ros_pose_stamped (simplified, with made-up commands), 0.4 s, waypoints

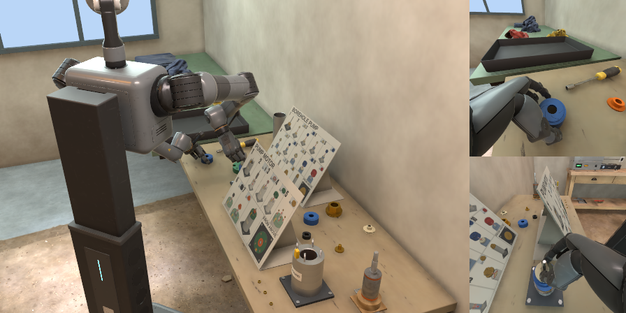R 524 -204 921, 38 -40 -83, -87 -47 -17, 2, tips 17 33 123, 25 60 124, 6 45 64, -14 43 56. L 664 66 797, 36 -46 -81, -72 -69 7, 44, tips 17 -5 123, 27 -87 125, 6 -44 75, -13 -40 67. Base. Camera -1019 -917 1857, 79 39 -48, 43 -90 -2
right_pose: {position: {x: 0.5243, y: -0.2036, z: 0.9206}, orientation: {x: 0.810, y: -0.512, z: 0.279, w: 0.069}}
right_gripper: {position: 0.0025}
right_thumb: {thumb_x: 0.0168, thumb_y: 0.0333, thumb_z: 0.1229}
right_index: {index_x: 0.0246, index_y: 0.0596, index_z: 0.1241}
right_middle: {middle_x: 0.0056, middle_y: 0.0449, middle_z: 0.0637}
right_ring: {ring_x: -0.0135, ring_y: 0.0426, ring_z: 0.0565}
left_pose: {position: {x: 0.6637, y: 0.0663, z: 0.7972}, orientation: {x: 0.881, y: -0.361, z: 0.266, w: 0.151}}
left_gripper: {position: 0.0441}
left_thumb: {thumb_x: 0.0167, thumb_y: -0.0048, thumb_z: 0.1234}
left_index: {index_x: 0.0272, index_y: -0.0873, index_z: 0.1251}
left_middle: {middle_x: 0.0056, middle_y: -0.0436, middle_z: 0.0749}
left_ring: {ring_x: -0.0131, ring_y: -0.0401, ring_z: 0.0671}
base: {forward: 0.0000, left: 0.0000, turn_left: 0.000}

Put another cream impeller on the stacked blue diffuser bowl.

right_pose: {position: {x: 0.5241, y: -0.2035, z: 0.9100}, orientation: {x: 0.810, y: -0.512, z: 0.280, w: 0.067}}
right_gripper: {position: 0.0000}
right_thumb: {thumb_x: 0.0195, thumb_y: 0.0428, thumb_z: 0.1199}
right_index: {index_x: 0.0238, index_y: 0.0500, index_z: 0.1207}
right_middle: {middle_x: 0.0056, middle_y: 0.0450, middle_z: 0.0636}
right_ring: {ring_x: -0.0134, ring_y: 0.0427, ring_z: 0.0564}
left_pose: {position: {x: 0.6632, y: 0.0668, z: 0.7973}, orientation: {x: 0.881, y: -0.360, z: 0.266, w: 0.151}}
left_gripper: {position: 0.0445}
left_thumb: {thumb_x: 0.0168, thumb_y: -0.0052, thumb_z: 0.1234}
left_index: {index_x: 0.0274, index_y: -0.0871, index_z: 0.1250}
left_middle: {middle_x: 0.0056, middle_y: -0.0435, middle_z: 0.0740}
left_ring: {ring_x: -0.0132, ring_y: -0.0404, ring_z: 0.0668}
